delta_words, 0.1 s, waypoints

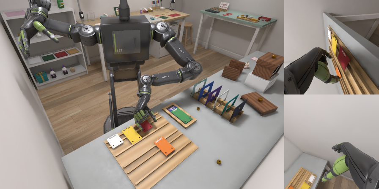R -402 275 646, 57 64 -52, -71 7 -70, 96, tips 15 -12 123, 21 106 124, 4 106 125, -13 107 122, -28 104 102. L 35 637 548, 50 58 -64, 79 -1 61, 48, tips 15 -3 124, 15 -90 125, 6 -44 74, -10 -41 65, -22 -39 59. Base. Camera 683, 1 63 77, 100 -1 0

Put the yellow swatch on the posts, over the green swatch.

R right 0 cw 1 tipleft 1 L left 73 down 13 near 35 tipaway 3 tipleft 2t500500500i500500500m500500499r500500499l500500499 B500500500
